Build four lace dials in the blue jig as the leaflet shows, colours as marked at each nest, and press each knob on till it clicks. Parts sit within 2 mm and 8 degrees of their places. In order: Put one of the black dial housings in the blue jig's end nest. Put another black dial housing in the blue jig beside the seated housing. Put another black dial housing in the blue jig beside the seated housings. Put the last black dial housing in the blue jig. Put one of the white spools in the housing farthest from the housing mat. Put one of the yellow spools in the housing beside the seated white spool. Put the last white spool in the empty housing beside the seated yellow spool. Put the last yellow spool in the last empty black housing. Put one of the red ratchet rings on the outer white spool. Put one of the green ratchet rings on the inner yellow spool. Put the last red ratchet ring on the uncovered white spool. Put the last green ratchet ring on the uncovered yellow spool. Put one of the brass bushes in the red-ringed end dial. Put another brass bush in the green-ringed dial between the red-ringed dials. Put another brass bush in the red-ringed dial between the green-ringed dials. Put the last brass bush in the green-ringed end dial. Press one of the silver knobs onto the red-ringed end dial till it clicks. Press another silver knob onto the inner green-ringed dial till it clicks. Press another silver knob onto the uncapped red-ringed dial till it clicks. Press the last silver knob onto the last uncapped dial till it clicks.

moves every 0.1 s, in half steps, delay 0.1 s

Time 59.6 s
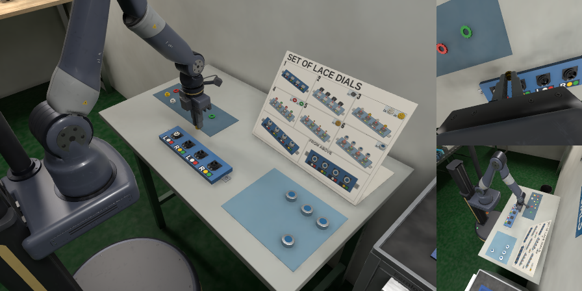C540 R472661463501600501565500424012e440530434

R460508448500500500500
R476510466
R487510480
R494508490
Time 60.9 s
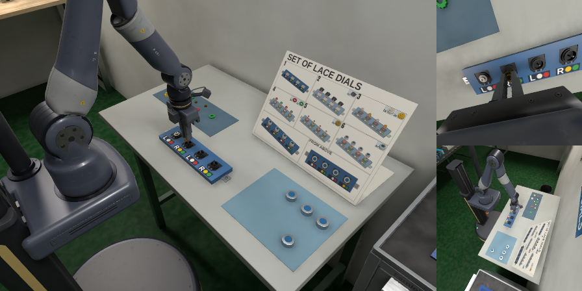C540 R465663453501600501565500424012e438527430

R500500500
R500502500
R501504498
R501506498
R501506498
R500504500
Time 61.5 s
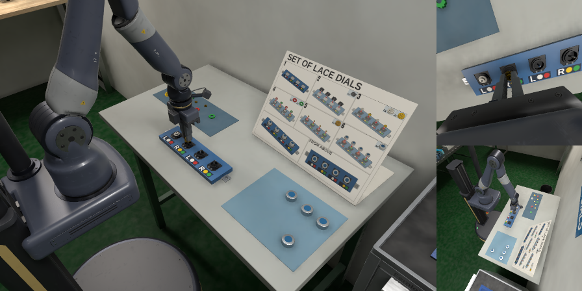C540 R465665453501600501565500424012e439528431

R500506500
R501508498
R501510498
R501510498
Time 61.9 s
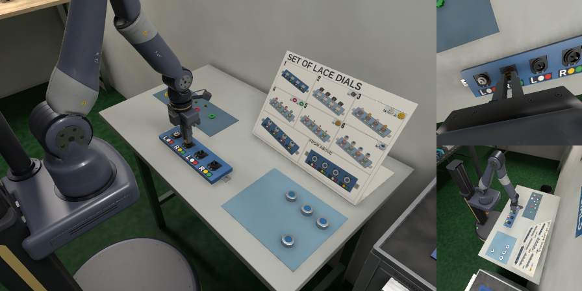C540 R465666453501600501565500424012e440529431

R500512500
R498510499
R499510498
R501506498
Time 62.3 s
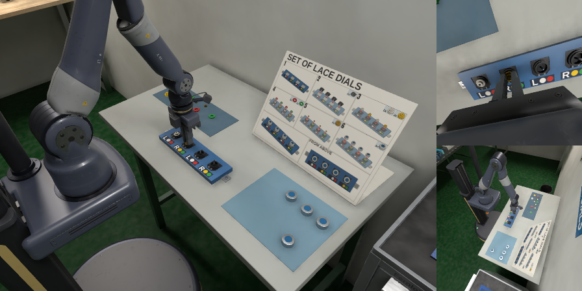C540 R465669454501600501565500424012e442531433

hold
R501500498
hold
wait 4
R500500500500500500513
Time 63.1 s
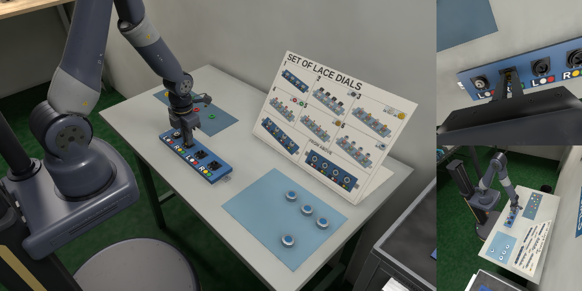C540 R465669453501600501565500424012e442531433

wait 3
R501500498
hold
hold
R500480500
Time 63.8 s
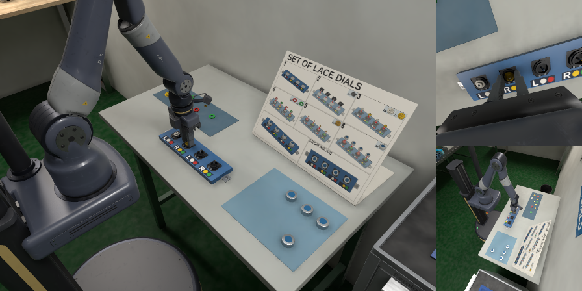C540 R465669454501600501565500424025e442531433

R498462506
R490462530
R481472561
R474482586
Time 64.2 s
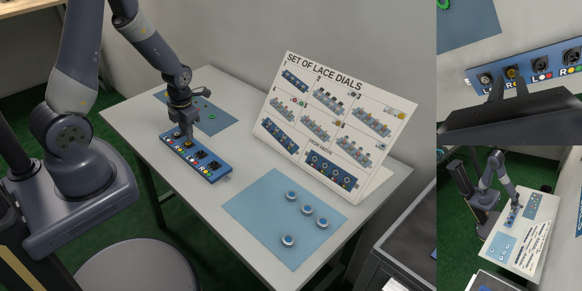C540 R464663456501600501564500424025e437528431

R470490600
R467496603
R467498605
R469500606
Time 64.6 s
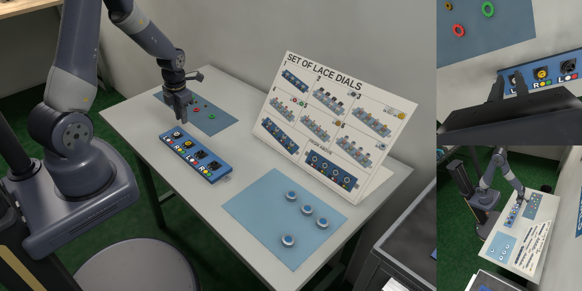C540 R458661477501600501564500424025e432530440

R469500604
R469500606
R469500604
R469502606
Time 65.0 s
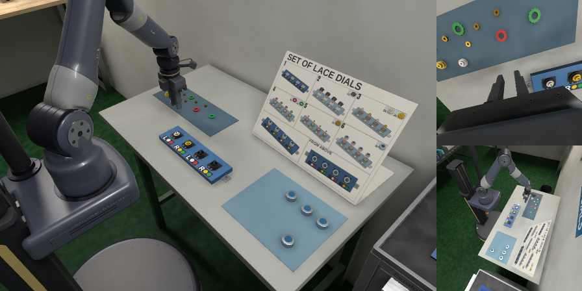C540 R451661504501600501564500423025e427538455

R470504602
R475514584
R481524563
R489526539
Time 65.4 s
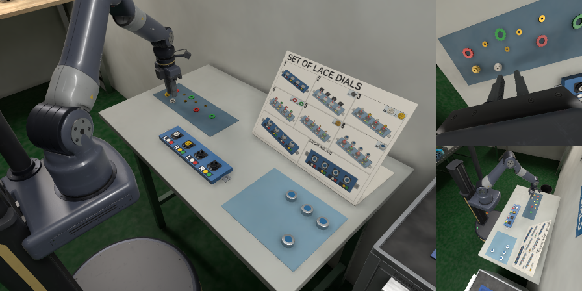C540 R446663522501600501564500423025e424546463

R496520515
R499510502
hold
hold
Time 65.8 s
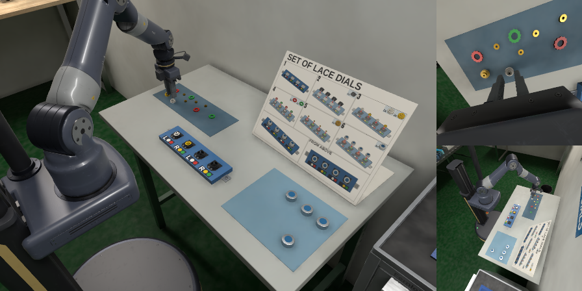C540 R444667528501600501564500423025e424551468

hold
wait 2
R501498496
hold
hold
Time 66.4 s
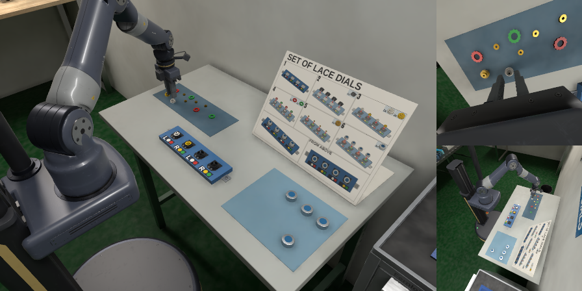C540 R444667528501600501564500423025e424551468

hold
R499506498
R499516498
R499520498
R499516498
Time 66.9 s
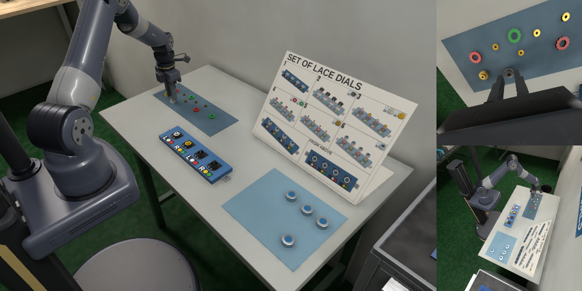C540 R444670528501600501564500423025e424552468

R499512498
R501508498
hold
R501498498
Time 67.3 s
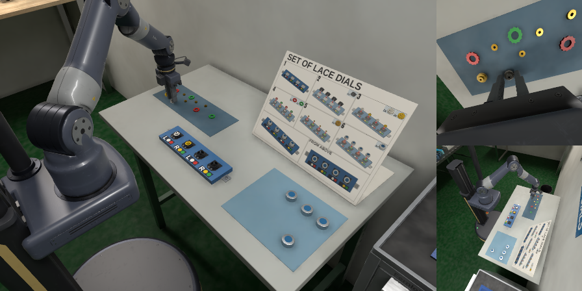C540 R444672528501600501564500424025e425554470

R499496498500500500484
R499498498
hold
hold
hold
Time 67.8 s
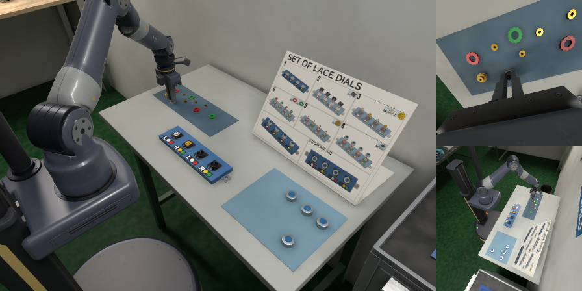C540 R444672528501600501564500424011e424554470

hold
R501480498
R502462494
R506450479
R514450458
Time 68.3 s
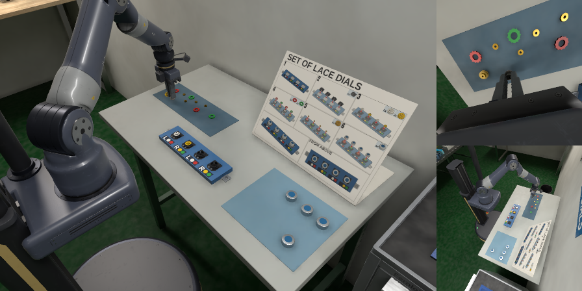C540 R444667527501600501564500424011e424551468

R525462432
R533478411
R535490404
R536496400
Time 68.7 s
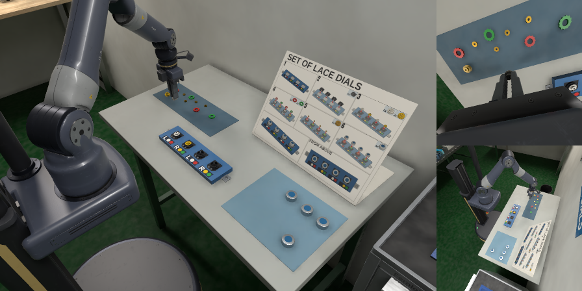C540 R450660512501600501564501423011e426541458

R536498400
R538498400
R535498402
R535500402
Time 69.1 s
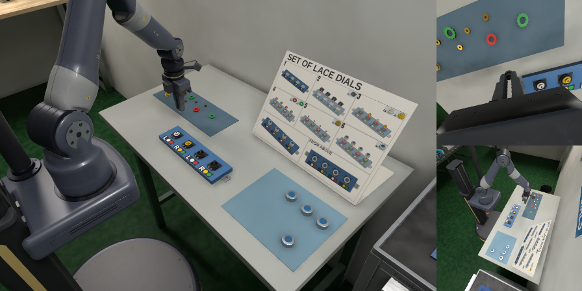C540 R458660490501600501565501424011e430534448

R535500402
R536500400
R535498402
R538498400
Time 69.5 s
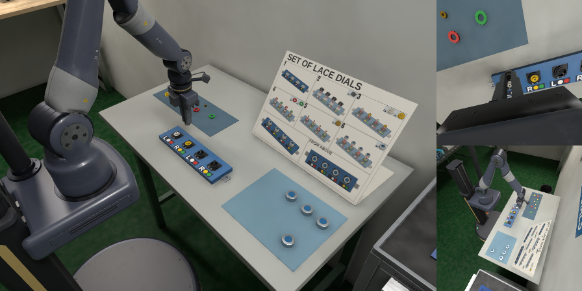C540 R466660466500600501565501424011e436528434

R538500400
R537502404
R529506419
R525508432
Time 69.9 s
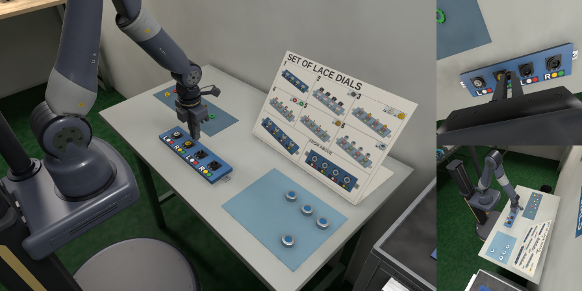C540 R473661448500600501565501424011e440527426

R517510455
R509510475
R503508490
hold
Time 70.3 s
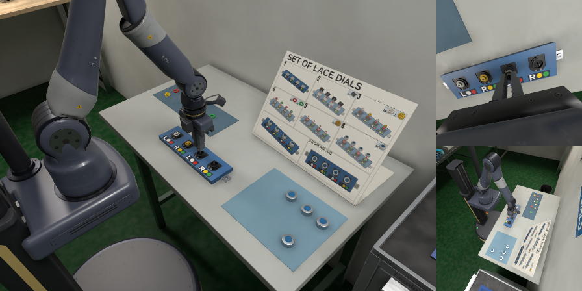C540 R476663440501600501565500424011e444527421

hold
R501498498
hold
R500502500
R500504500
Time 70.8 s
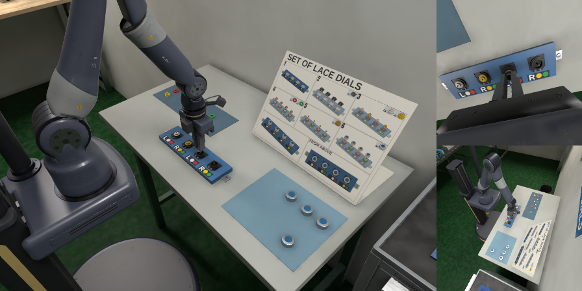C540 R476663439501600501565500424011e444528422

R501506498
R501506498
R500504500
R498504499
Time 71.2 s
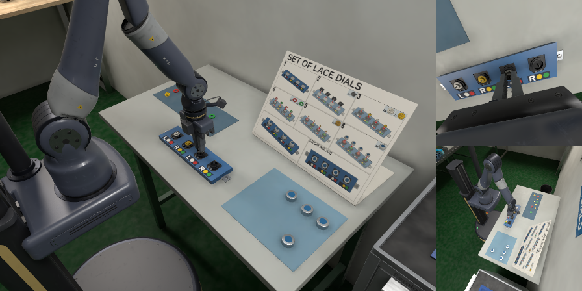C540 R476664439501600501565500424011e445528422

R498508499
R499510498
R501512498
R501512498
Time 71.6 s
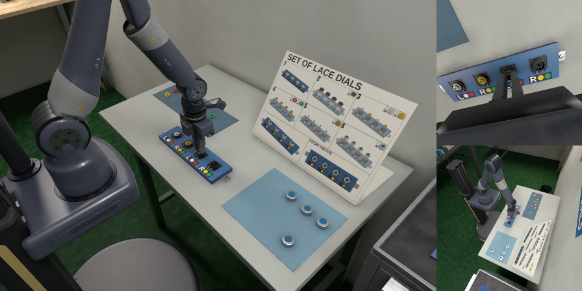C540 R476666440501600501565500424011e446529423

R500510500
R500510500
R501508498
hold
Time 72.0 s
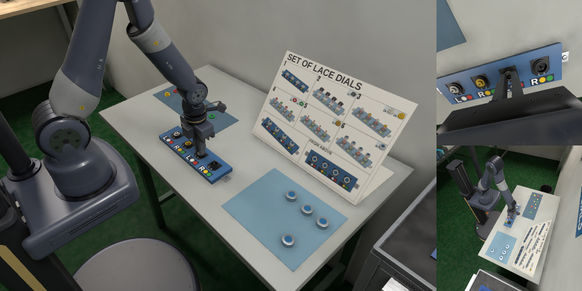C540 R476668440501600501565500424011e448531424

hold
R501500498500500500513
hold
hold
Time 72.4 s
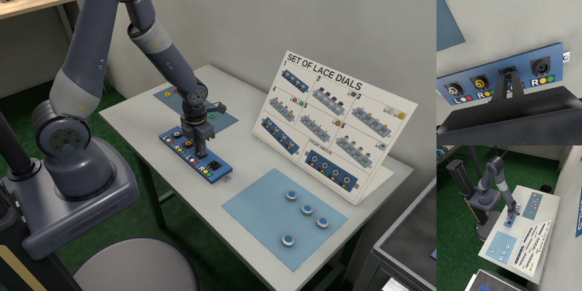C540 R476669440500600501565500424017e449531424

hold
R498500499
hold
hold
hold
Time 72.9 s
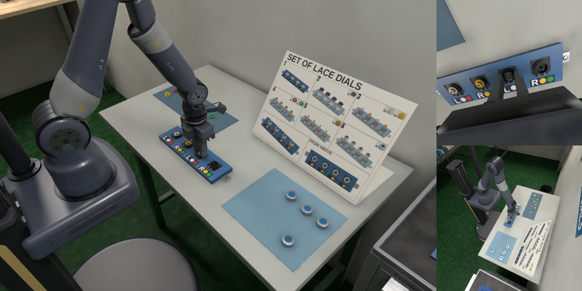C540 R476669440501600501565500424024e449531424

hold
hold
R498502499
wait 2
R498484501
R496466507
R488460528
R477468554
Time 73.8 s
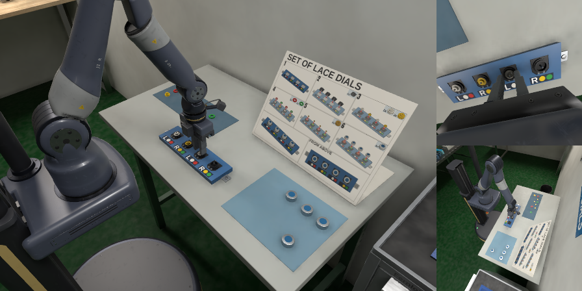C540 R475666440501600501565500424024e446529423

R468480578
R464490594
R461496597
R461498597
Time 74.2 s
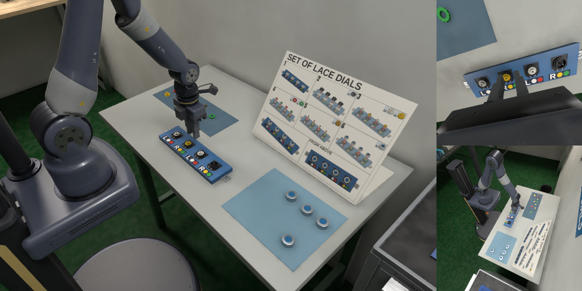C540 R468661459501600500565500424024e437528433

R461500597
R460500599
R461498597
R461498597
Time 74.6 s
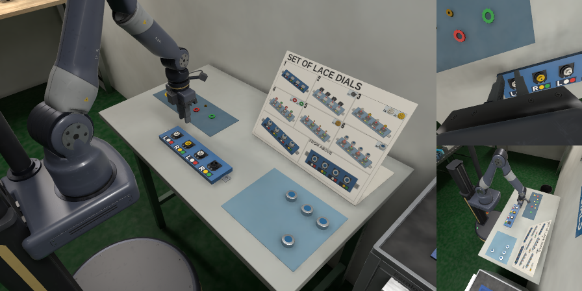C540 R460661481501600500565500424024e432532443

R460500599
R461500597
R461498595
R461498597
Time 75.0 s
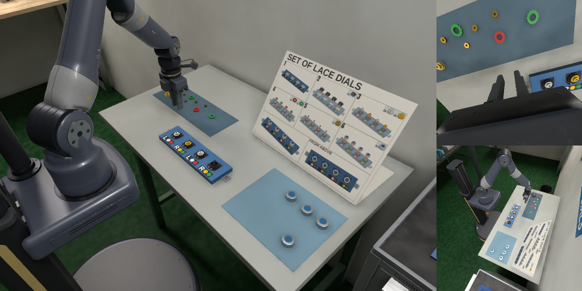C540 R451661503501600500564500424024e427538454

R461498597
R460500599
R461502595
R462506593
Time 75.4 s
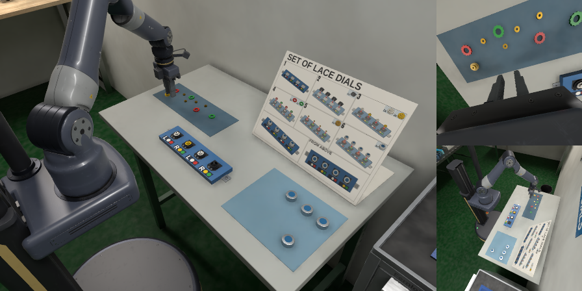C540 R444661522501600500564500423024e423544462

R468514578
R475522560
R487524534
R494520513
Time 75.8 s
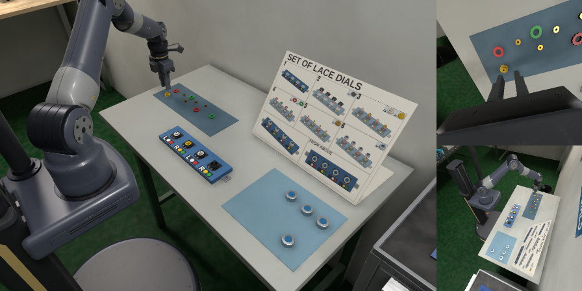C540 R437664539501600500564500423024e420556472

R499510504
hold
hold
hold
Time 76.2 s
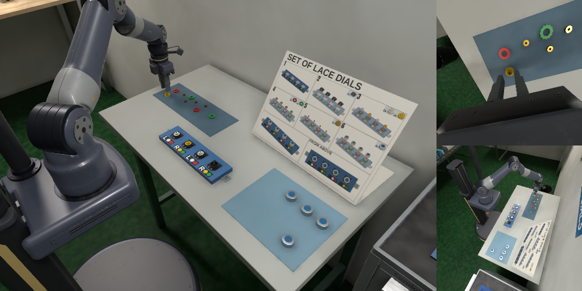C540 R436667541501600501564500423024e420559474

hold
R499498496
R499496496
R501496496
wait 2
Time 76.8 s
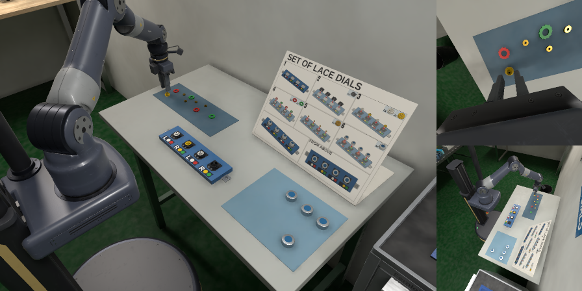C540 R437667541501600501564500423024e420558474

hold
R499508498
R499516498
R501520498
R501518498
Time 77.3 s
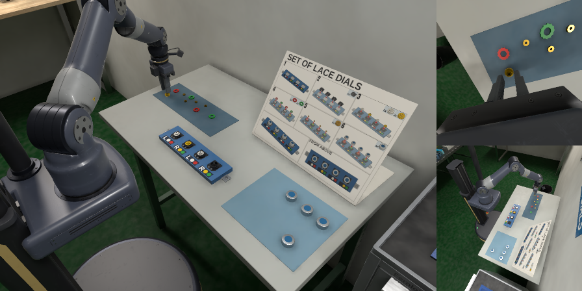C540 R436670541501600501564500423024e420559474

R501512498
R499506498
hold
R501500498
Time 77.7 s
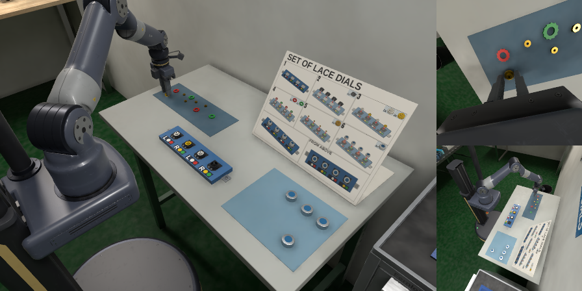C540 R436672541501600501564500423024e420561475

R501498498500500500485
hold
hold
hold
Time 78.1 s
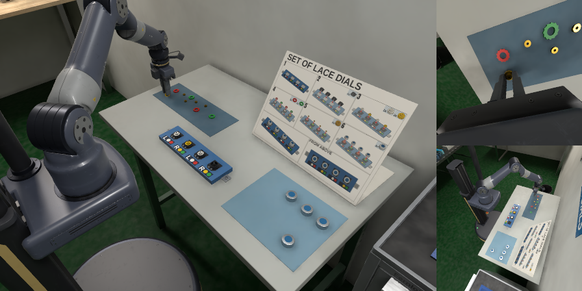C540 R436672541501600501564500423012e420561475

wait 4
R501480498
R502460494
R509448475
R520450451
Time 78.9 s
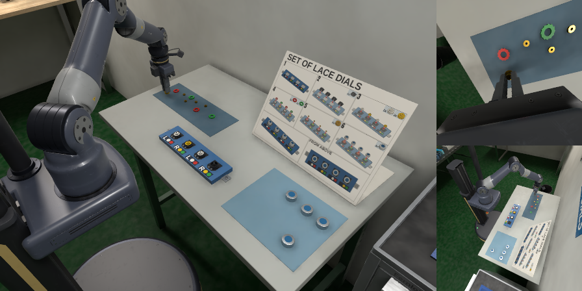C540 R437667540501600501564500424012e420556472

R533464426
R540480407
R544490400
R545496398
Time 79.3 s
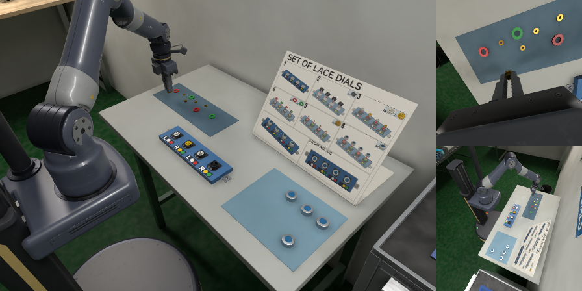C540 R444660524500600501564501424012e424544461

R545498398
R546498394
R545500396
R545500398
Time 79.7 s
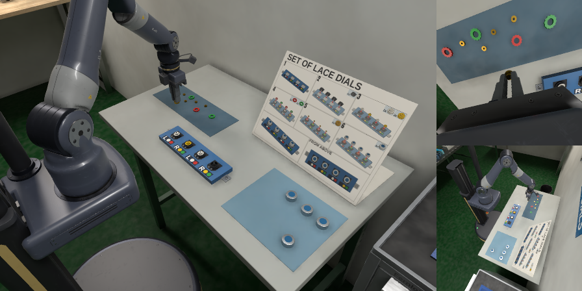C540 R453660504500600501565501424012e428537453

R545498396
R545498396
R545500396
R545500396
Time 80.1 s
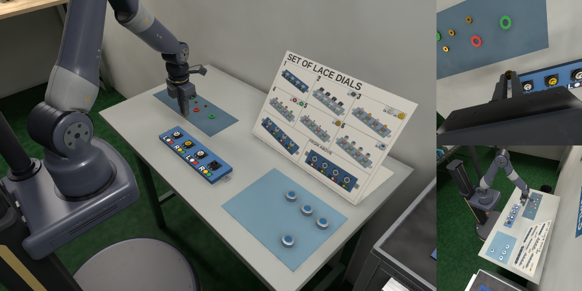C540 R462660482500600501565501424012e434532442

R547498397
R545498396
R545498398
R545500396
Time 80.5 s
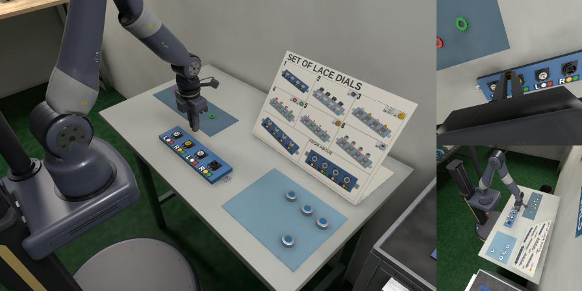C540 R472660460500600501565501424012e439528431

R547500397
R545502403
R538504413
R532508430
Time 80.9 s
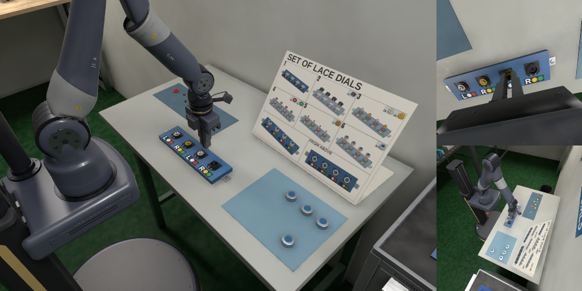C540 R482660437500600501565501424012e445527419

R521510454
R511512474
R505508489
hold
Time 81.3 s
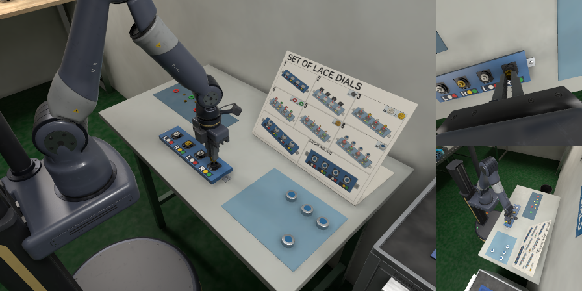C540 R487663426500600501565500424012e450529414

hold
hold
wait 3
R498500501
hold
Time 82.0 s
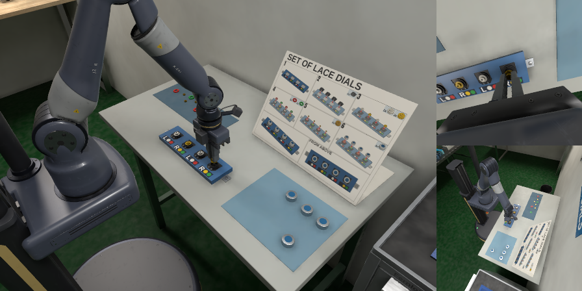C540 R487663426500600500565500424012e450529414

R500500500
hold
hold
R499502498
R499504498
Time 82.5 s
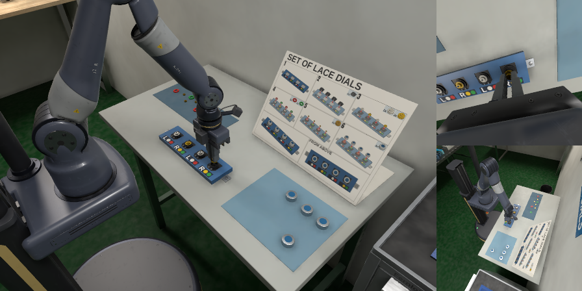C540 R487663426500600500565500424012e450529414

R500504500
R500504500
R500504500
R499506498
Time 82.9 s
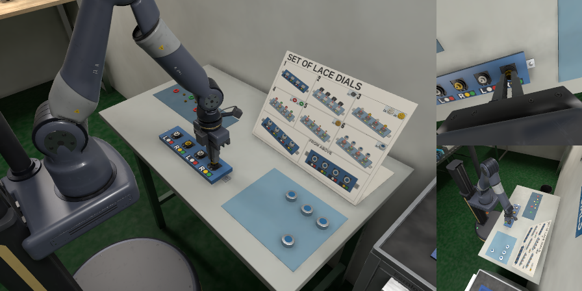C540 R487664426500600500565500424012e451530414

R501508498
R500510500
R500510500
R498510499
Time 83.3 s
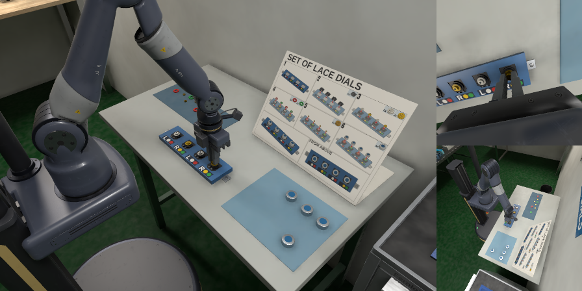C540 R487666426500600500565500424012e452531415

R498510499
R500512500
R501508498
R499504498
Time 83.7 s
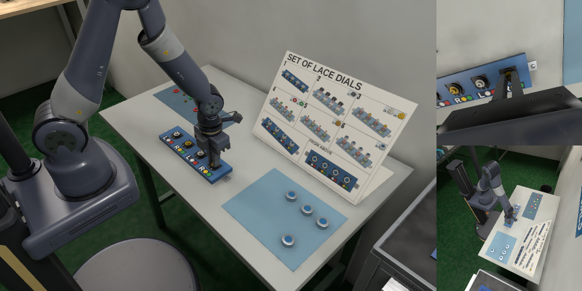C540 R487669426500600500565500424012e455532415

hold
hold
R498500499500500500513
hold
